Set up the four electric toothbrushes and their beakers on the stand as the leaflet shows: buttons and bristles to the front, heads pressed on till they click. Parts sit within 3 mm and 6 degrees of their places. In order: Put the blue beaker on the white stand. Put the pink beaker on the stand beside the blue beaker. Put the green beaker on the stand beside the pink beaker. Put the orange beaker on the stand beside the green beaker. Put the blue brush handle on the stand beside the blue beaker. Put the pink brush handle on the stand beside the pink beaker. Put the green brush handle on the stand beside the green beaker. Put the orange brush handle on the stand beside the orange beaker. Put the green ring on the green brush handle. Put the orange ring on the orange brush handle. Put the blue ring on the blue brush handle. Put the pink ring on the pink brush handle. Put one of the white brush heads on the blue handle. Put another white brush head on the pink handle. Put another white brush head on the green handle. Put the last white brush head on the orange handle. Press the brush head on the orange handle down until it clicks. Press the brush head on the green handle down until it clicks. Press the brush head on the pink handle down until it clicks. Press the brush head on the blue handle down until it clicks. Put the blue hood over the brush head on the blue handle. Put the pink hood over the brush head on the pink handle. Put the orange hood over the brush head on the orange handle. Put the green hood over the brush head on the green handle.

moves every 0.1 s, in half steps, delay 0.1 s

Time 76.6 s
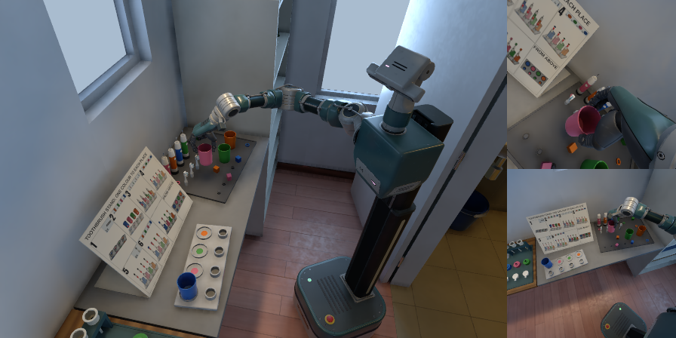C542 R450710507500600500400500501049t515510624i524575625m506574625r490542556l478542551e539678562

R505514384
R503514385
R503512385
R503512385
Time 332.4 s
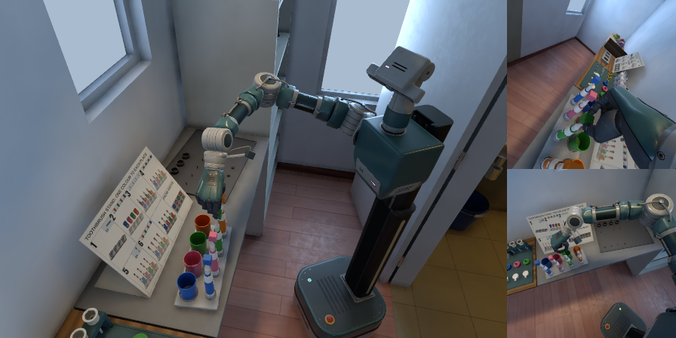C542 R473695413499600496484496401006t515532624i516559625m507545563r490542556l478542551e511643513

R501512504
R502508502
hold
R504500497
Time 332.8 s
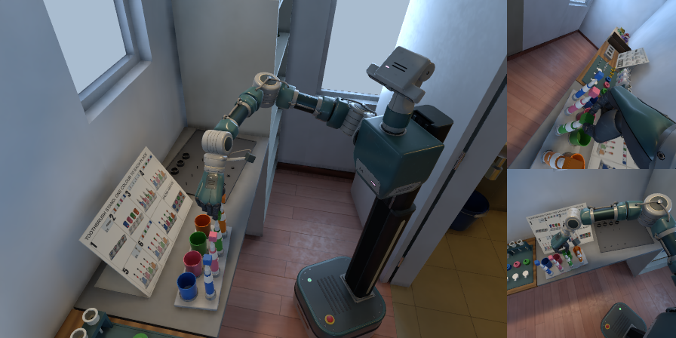C542 R472697414498600500484499401006t515532624i516559625m507545563r490542556l478542551e511643512

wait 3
Rt502516495i502486495r500501500
Rt501506498i501494498
Rt500499500i500501500r500499500
Rt500499500i500501500r500499500
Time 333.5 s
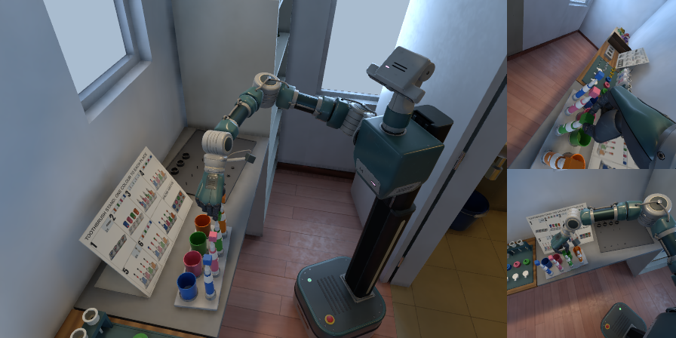C542 R472697414498600500484499401006t515531624i516560625m507545563r490543556l478542551e511643512

Rt500498500i500501500
Rt500498500i500502500
Rt500495500i500505500m500500501r500500501l500500501
Rt500496500i500505500m500498504r500500503l500498504
Rt500498500m500497505r500499504l500499503
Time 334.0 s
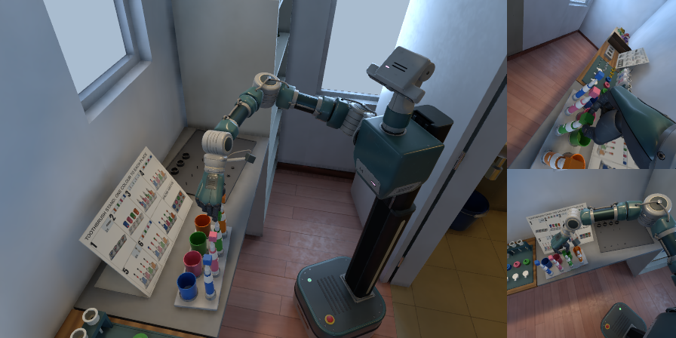C542 R472697414498600500484499401014t515526624i516565625m507545564r490542557l478542551e511643512

Rm499500505r500499507l501498505
R504496497t500499500i499503500m499500504l501500503
R504482499t500493500i499508500r500500504l500501503
R506466501t500488500i500513500m500500502r500500502l500500502e504482499
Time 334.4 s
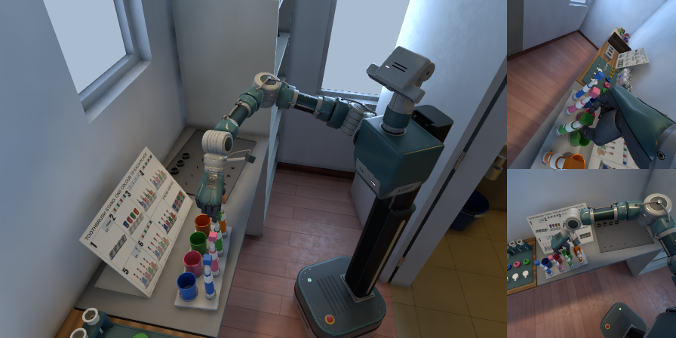C542 R472697414498600500484499401016t515525624i515569626m506544570r490541564l478540557e511643512

R520458515t500484500i500516500m500500502
R538460529t500485500i500514500m500500504r500500501
R552458543m500500503l501500501
R557456547
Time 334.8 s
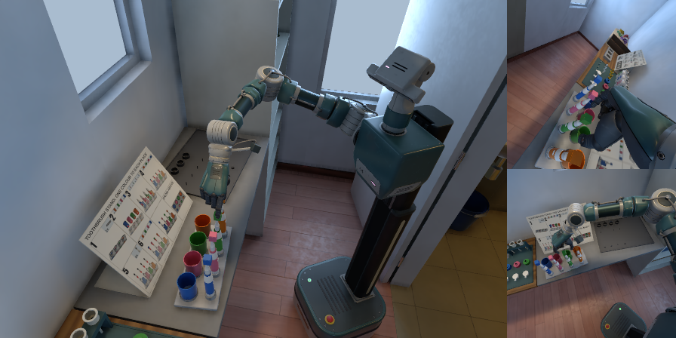C542 R477689418498600499484499401043t515507624i515587626m506543574r490541566l478540558e513639516

R552462542l501499501e525478549
R543470533
R531478522
R522484515
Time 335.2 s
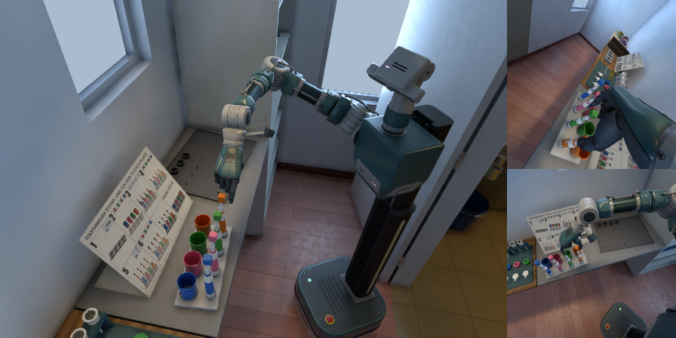C542 R486682426498600499484499401047t515504624i515589626m506543574r490541566l479539560e518634527

R513490508
R508494503
hold
hold
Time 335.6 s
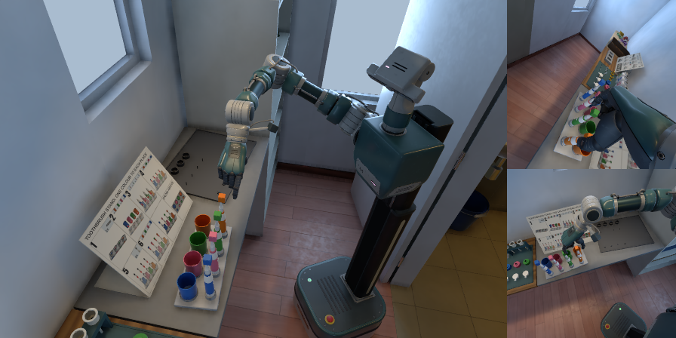C542 R488680428498600499484499401047t515504624i515589626m506543574r490541566l479539560e520634530

hold
hold
hold
hold
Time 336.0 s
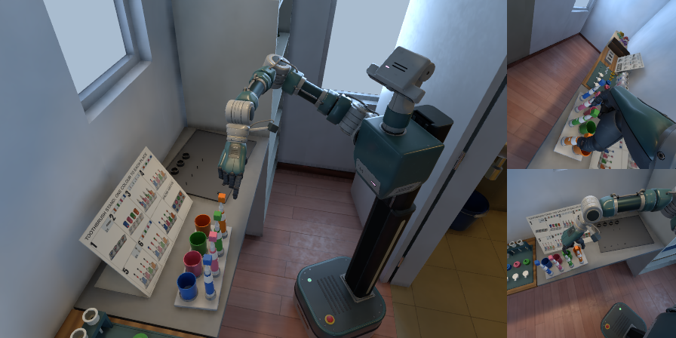C542 R488680428498600500484499401047t515504624i515589626m506543574r490541566l479539560e520634530

hold
hold
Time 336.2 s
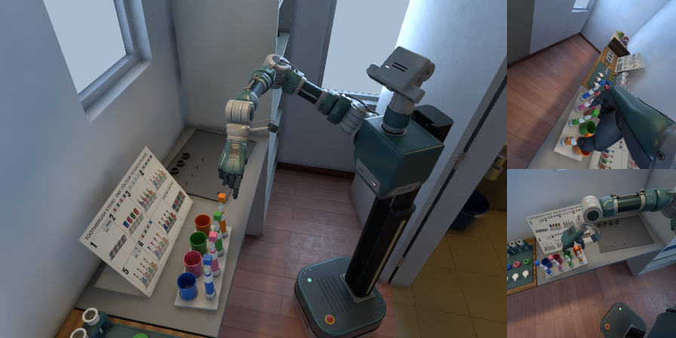C542 R488680428498600500484499401047t515504624i515589626m506543574r490541566l479539560e520634530

hold
R504498499
done
